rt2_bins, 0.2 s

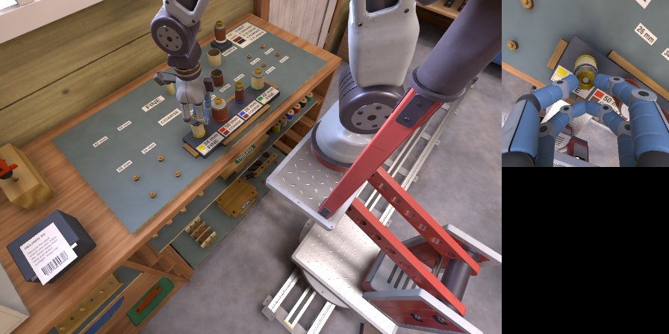R 633 203 935, -1 0 -100, 55 -83 0, 16, tips 18 -15 147, 18 17 146, -18 6 143, -18 -5 143. Base. Camera 237 460 1444, 31 -38 -87, -77 -64 1

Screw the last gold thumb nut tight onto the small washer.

0 127 129 128 126 128 99 253 128 128 128 128 128 128 128 128 128 128 128 128 128 128 128
